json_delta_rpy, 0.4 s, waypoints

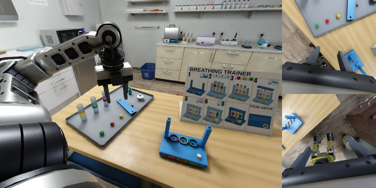R 360 -182 436, 0 0 -100, 0 -100 0, 110. L 299 390 234, 4 6 -100, 92 -40 1, 52. Base. Head 46 32. Camera 103 64 478, 60 61 -53, 71 -70 0

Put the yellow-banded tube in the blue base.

{"right": {"position": {"x": 0.1, "y": -0.2, "z": 0.1}, "rotation": {"roll": -0.1, "pitch": 0.0, "yaw": 0.0}}, "left": {"position": {"x": -43.9, "y": 135.7, "z": -32.6}, "rotation": {"roll": -2.6, "pitch": 1.6, "yaw": -0.1}}, "base": {"forward": -0.1, "left": 0.0, "turn_left": 0.0}}
